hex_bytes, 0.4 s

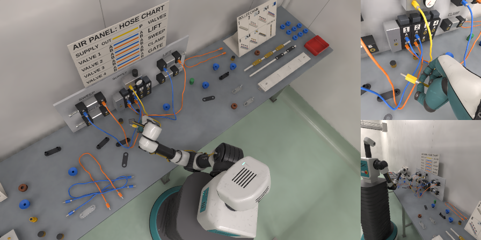R -86 1258 538, -42 91 -7, 18 16 97, 0, tips 17 37 106, 19 53 108, 7 45 62, -10 43 55, -22 42 51. Base. Camera 2301, 10 90 43, 99 -11 0

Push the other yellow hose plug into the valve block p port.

A19A7EB13692940CCDFFF800800800800800800800800800800800800800800800800800800
